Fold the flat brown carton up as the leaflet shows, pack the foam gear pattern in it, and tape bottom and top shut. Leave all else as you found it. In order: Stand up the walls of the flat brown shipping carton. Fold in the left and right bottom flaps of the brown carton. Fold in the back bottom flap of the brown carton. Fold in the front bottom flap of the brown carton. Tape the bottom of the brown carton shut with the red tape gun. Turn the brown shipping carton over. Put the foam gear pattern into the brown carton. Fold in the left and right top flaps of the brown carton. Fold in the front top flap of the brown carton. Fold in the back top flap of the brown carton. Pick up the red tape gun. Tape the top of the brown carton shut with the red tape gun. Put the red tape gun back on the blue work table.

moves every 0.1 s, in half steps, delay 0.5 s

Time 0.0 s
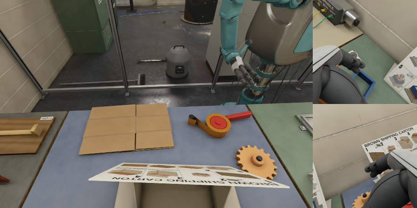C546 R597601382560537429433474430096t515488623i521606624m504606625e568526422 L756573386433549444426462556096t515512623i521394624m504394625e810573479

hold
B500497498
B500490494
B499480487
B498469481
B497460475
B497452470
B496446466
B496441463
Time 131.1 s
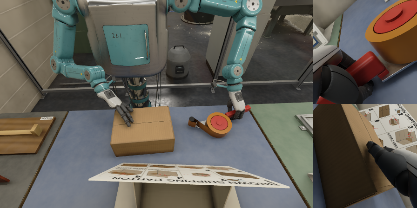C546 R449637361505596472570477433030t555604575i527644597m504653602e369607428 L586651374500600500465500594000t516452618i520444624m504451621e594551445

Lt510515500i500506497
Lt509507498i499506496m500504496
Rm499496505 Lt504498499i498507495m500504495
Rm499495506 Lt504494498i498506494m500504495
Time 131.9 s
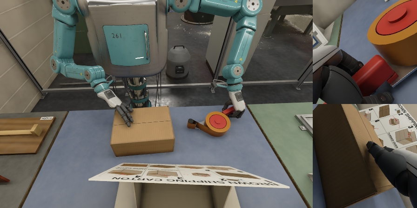C546 R449637361505596472570477433030t555604575i527644597m504653602e369607428 L586651374500600500465500594005t537483620i520462615m505465610e594551445

Lt504498500i497506494m499503495
Lt509507498i502497499m501501494
Lt508511499m501503491
Rm500496504 Lt512509497i503496501m501503491
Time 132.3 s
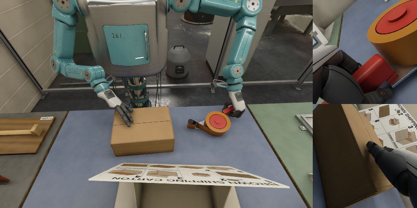C546 R449637361505596472570477433030t555604575i527643597m504653602e369607428 L586651374500600500465500594000t541479619i518467610m505468605e594551445

Lt510502496m501505488
Lt506497497m501505487
Ri499492509 Lm501504487
Lt501498499m500502490
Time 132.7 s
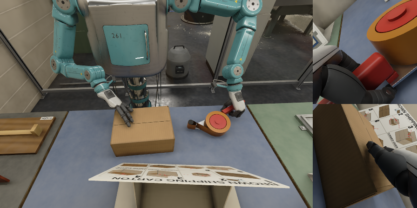C546 R449637361505596472570477433030t555604575i527643597m504653602e369607428 L586651374500600500465500594000t549480618i517470605m505471598e594551445

Lt501498498
Ri499491509 Lt500498498
Ri499490510 Lt499498498m500500496
Rm499497504 Lt496497500m500500495
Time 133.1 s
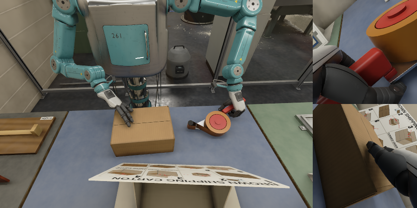C546 R449637361505596472570477433030t555604575i527643597m505653602e369607428 L586651374500600500465500594000t559484614i519467606m506476586e594551445

Ri499491508 Lt495496500m500500494
Lt498497500m500500494
Ri500493507 Lt493506506i500501495m500495499
Ri500492508m500496504 Lt494506506i500502494m499491503
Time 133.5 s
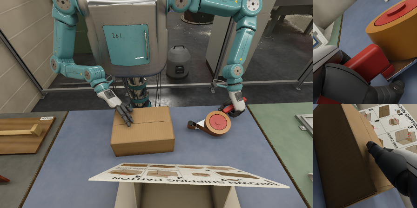C546 R449637361505596472570477433030t555604575i527643597m504653602e369607428 L586651374500600500465500594000t560482612i519467606m506477580e594551445

Lt494505506i500502494
Rm500496503 Lt498503503i499502494m499491503
Rm500497503 Li499502494m500493500
Lt500503501i500501494
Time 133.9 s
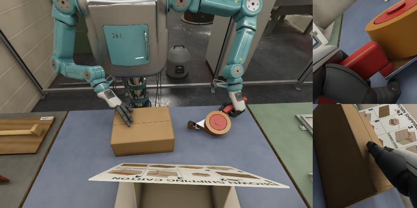C546 R449637361505596472570477433030t555604575i527643597m504653602e369607428 L586651374500600500465500594000t556478612i519467606m506476574e594551445

Rm500496504 Li500501494
Rm500496504 Lt500502501i500500495
Li500500495
Rm500496505 Li500499495
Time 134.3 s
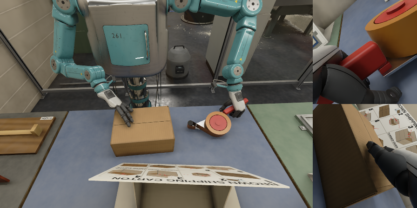C546 R449637361505596472570477433030t555604575i527644597m504653602e369607428 L586651374500600500465500594003t550486619i519470597m505465579e594551445

Rm500495505 Li500499494
Rm500496505 Li500499495
Li500499495
Lt493501502i501498495m500500492
Lt492486502i500499494m500501489
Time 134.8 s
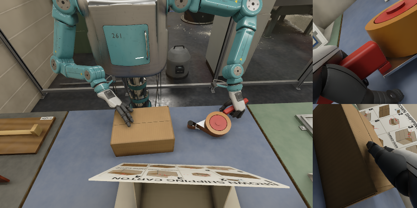C546 R449637361505596472570477433030t555604575i527643597m504653601e369607428 L586651374500600500465500594007t550489620i519471589m505462579e594551445

Lt491472501i500498495
Rm499496504 Lt494466496i500498494
Lt496464488
Lt496465482i501498494
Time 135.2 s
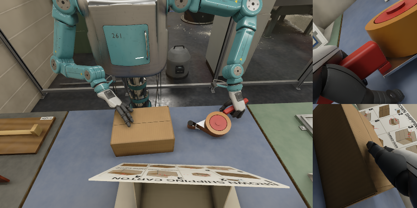C546 R449637361505596472570477433030t555604575i527643597m504653602e369607428 L586651374500600500465500594008t550489620i519470582m505462579e594551445

Lt496468480i501500493
Lt495471476
Lt494475475
Lt493477477
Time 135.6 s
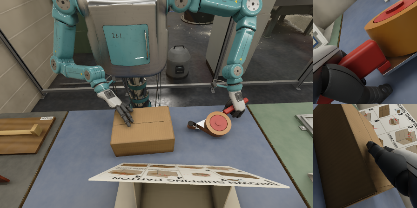C546 R449637361505596472570477433030t555604575i527643597m504653602e369607428 L586650374500600500465500594000t540466622i519468577m505464575e594551445

Ri499492509 Lt494479481i500502493
hold
hold
L500466497
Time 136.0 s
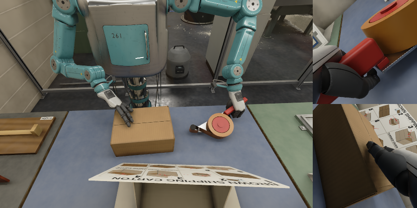C546 R449637361505596472570477433030t555604575i527643597m504653602e369607428 L586651374500600500466500594000t538438607i520465577m505464575e594551445

Ri499491509m500497504 L497430495498502499500
L484402485492506494500
L469390478488514490500
Ri500492508m500497503 L461390469481520485500
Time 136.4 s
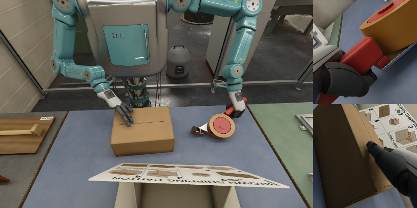C546 R449637361505596472570477433030t555604575i527644597m504653602e369607428 L586651374500600500466500594000t535434601i520464577m505464575e594551445

Ri500493507 L453394462478522482500
L450396460478524482500
Ri500492508 L452398461478524482500
L452398461477524481500
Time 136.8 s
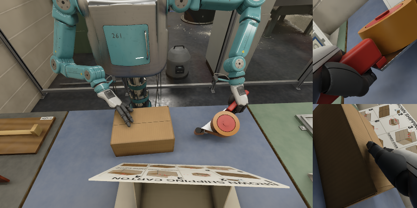C546 R449637361505596472570477433030t555604575i526643597m504653602e369607428 L584638373503600498468502595000t534433601i520464577m505465574e595540445

L451398458477524481500
Rm500496504 L451398458478524482500
L452400461478526482500
L448406463477526481500
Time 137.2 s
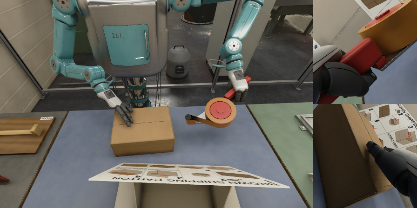C546 R449637361505596472570477433030t555604575i527644597m504654602e369607428 L576615365515597483485519597000t534433601i520464577m505465574e594527446

L442414464475528480500
Ri499491508 L429434464472530477500e510540485
L419454466470534476500
L430470472473530479500t498481483
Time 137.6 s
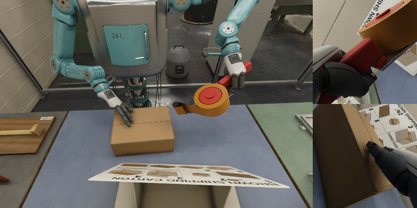C546 R449637361505596472570477433030t555604575i527644597m504654602e369607428 L566593356526590465506535594000t534433601i520464577m505465574e593521446

Rm500496505 L442476479475524483500t499481483e501662498
Ri500492508 L445480479477522484500t499481483e488652490
L432478473475528480500t499481483e479616472
Ri500492508 L417474469472534475500
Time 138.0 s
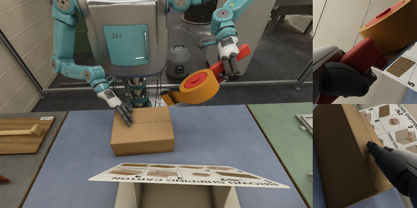C546 R449637361505596472570477433030t555604575i527644597m504653602e369607428 L553575348531577444532547582000t534434601i520464577m505464574e593523445

L410472469469536472500
L410470469469538472500
Ri499492509 L413472468469538472500
L414472467470538471500
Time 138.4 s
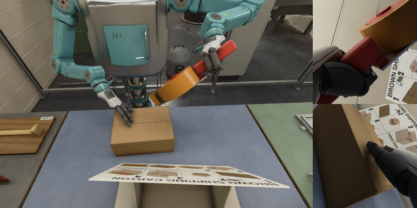C546 R449637361505596472570477433030t555604575i527643596m504653602e369607428 L542569343530562428553552567000t536433601i520464577m505464574e594552442

Rm500496504 L415472465470538471500
Ri499491509 L415472465470540471500
L413476468471536472500
L410480471477530474500
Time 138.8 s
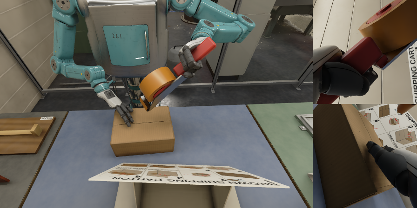C546 R449637361505596472570477433030t555604575i527643596m505653602e369607428 L521562335519536409580548535000t537433601i520464577m505464575e588568432

L401486480486522479500
L392494488495512481500
L386502495501504483500
L383504499504500485500
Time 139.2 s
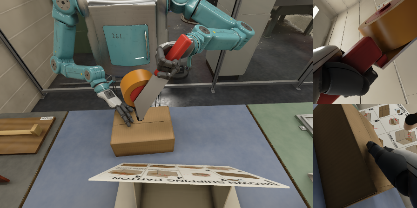C546 R449637361505596472570477433030t555604575i527644597m505653602e369607428 L502555327497510401595531501000t538433600i520464577m505464575e582569418

L383506499506498487500e409484425
Rm500497504 L382506497506498487500e403480430
L385512500506498487500
L391524502506498487500
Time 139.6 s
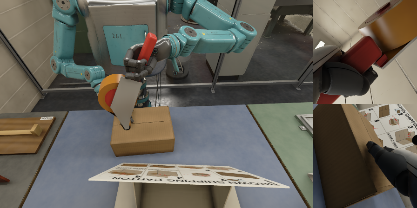C546 R449637361505596472570477433030t555604575i527643597m504653602e369607428 L480551323482499402598512482000t538433600i520464577m505464575e573564400

Rm500498503 L402544504504498488500
Rm500497503 L418568506503500490500
Rm500496504 L444590509505500491500
Rm500495505 L471600510505500494500
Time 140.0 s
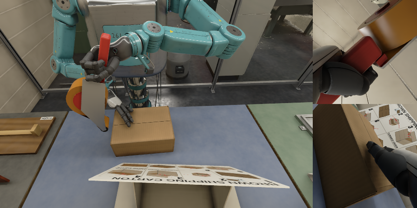C546 R449637361505596472570477433030t555604575i527643597m504653602e369607428 L454552322482501402598500482000t538432600i520464577m505464575e554561384

Rm500497503 L500596513503500497500
L522580515503500497500
Ri499492509 L537550514501500498500
L543524514e542514518
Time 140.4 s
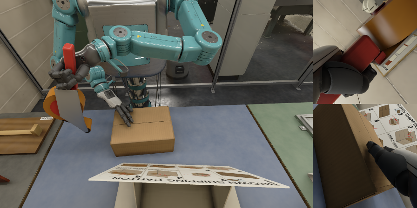C546 R449637361505596472570477433030t555604575i527643597m504654602e369607428 L432561323483504401598490483000t538429598i520464577m505464575e534563377

L541508513500500503500e542506515
L534502509500500503500e534504515
Ri499490509 L522500505499498502500e521504509
Le507502503
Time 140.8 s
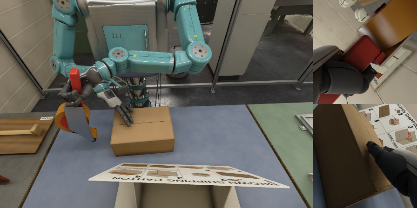C546 R449637361505596472570477433030t555604575i527643597m504653602e369607428 L431581326484506401598486483000t538429598i520464577m505464575e532575382

Ri500491509 L500500500502500501500
Ri500492508
hold
L498500499503500497500
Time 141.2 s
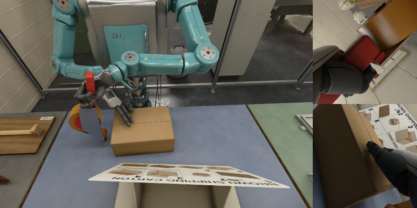C546 R449637361505596472570477433030t555604575i527644597m504654602e369607428 L439584329483505402598487483000t538429598i520464577m505464575e540578386

L498500499505500491500
L498502499507500485500
L498502499508500483500
L498502499508500483500
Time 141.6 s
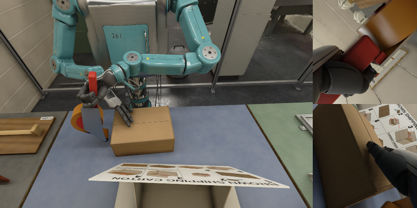C546 R449637361505596472570477433030t555604575i527643597m504654602e369607428 L440584330484504401598487483000t538429598i520464577m505464575e541578386

L497500500507500485500
Rm500496504 L500500500506500489500
hold
Rm499496504
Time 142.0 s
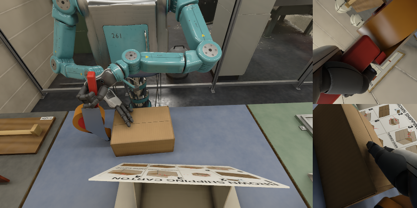C546 R449637361505596472570477433030t555604575i527643597m504654602e369607428 L440584329484508402597481483000t538429598i520464577m505464575e541574384

Ri499492509
Rm499496505
L504500498502502494500
L508498499
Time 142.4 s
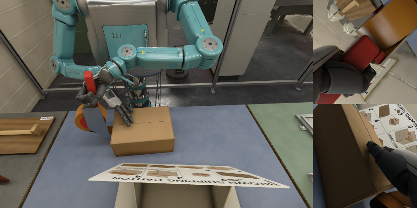C546 R449637361505596472570477433030t555604575i527644597m505654601e369607428 L439585330485513402594472482000t537429597i520464577m505464575e539568381

Ri499491509 L518494499503500497500
Ri499490509 L528490500502500501500
L533486501501500506500
Ri499492508m500496504 L536486500501500508500
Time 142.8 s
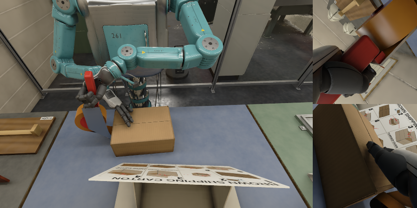C546 R449637361505596472570477433030t555604575i527644597m504654601e369607428 L439585330485513402594472482000t537429597i520464577m505464575e540568381

L536486500500500510500
L536486500500500510500
L537486502500500510500
L537486502500500510500
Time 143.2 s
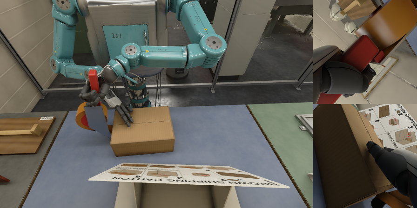C546 R449637361505596472570477433030t555604575i527643597m504653602e369607428 L443583330484512402595475482000t536428597i520464577m506464575e543568381

L537484502500502510500
L536484500498502512500
L536486500500500510500
L537486502501500508500
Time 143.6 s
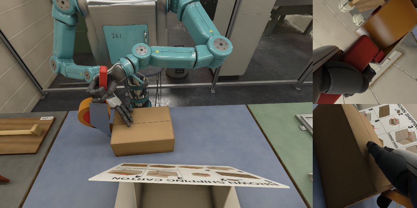C546 R449637361505596472570477433030t555604575i527644597m504653602e369607428 L449580331483510402597486482000t536428597i520464576m506464575e550571386

L537488502499500507500
L539494503500500503500
L540500501502500501500
Rm500496505 L540504501502500501500
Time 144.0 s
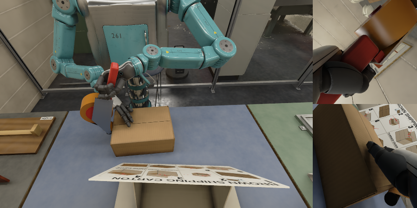C546 R449637361505596472570477433030t555604575i527644597m504653602e369607428 L456576331482506402598498482000t537428597i520464576m506464575e557575393

Ri500491509 L543508501499500502500
L546510501500502500500
R494510501m500496504 L543512501500502500500
R493504499m500497503 L536514500501500498500
